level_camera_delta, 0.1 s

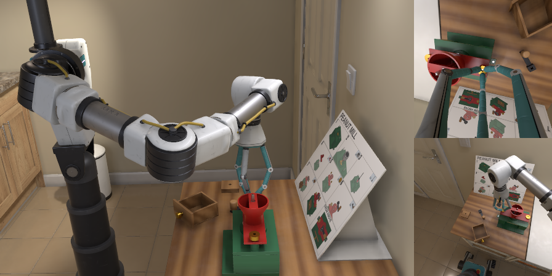R 86 646 1081, -1 99 -16, 41 15 90, 8, tips 0 -12 199, 9 4 199, -9 4 199. Camera 779, -2 40 92, 100 6 0

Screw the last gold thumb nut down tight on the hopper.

R501508497499501500508t500500500i500505502m493504503
